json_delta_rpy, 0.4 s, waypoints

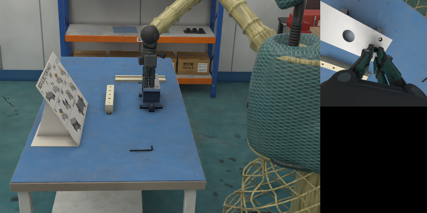R 657 -164 133, 0 1 -100, -38 92 1, 12. Base. Camera 319 1801 922, 13 -90 -42, -99 -16 3

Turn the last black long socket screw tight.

{"arm": {"position": {"x": -1.6, "y": -13.2, "z": 0.6}, "rotation": {"roll": -0.4, "pitch": 0.0, "yaw": -51.7}, "grip": 0.00}, "base": {"forward": 0.0, "left": 0.1, "turn_left": 0.0}}
